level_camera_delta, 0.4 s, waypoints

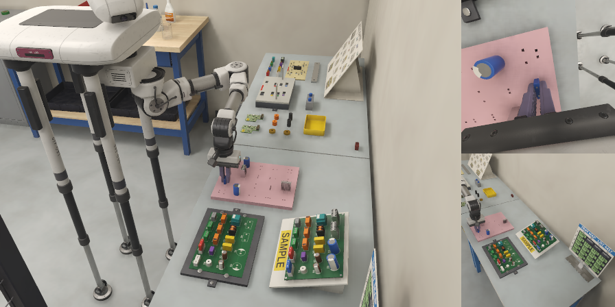R -55 936 1153, 0 100 0, -97 0 24, 8. Base. Camera 952, -2 58 81, 100 4 0

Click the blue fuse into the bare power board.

R497445491500500500492
